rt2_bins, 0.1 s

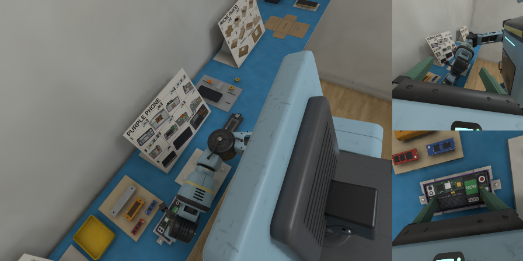R 448 142 875, 37 -4 -93, -10 -100 1, 101. L 341 329 1188, 29 -94 -16, -95 -26 -15, 110. Base. Camera 254 128 1760, 30 -40 -87, -89 -45 -10

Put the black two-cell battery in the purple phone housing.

0 128 128 128 128 128 127 0 128 128 128 128 128 128 0 128 128 128
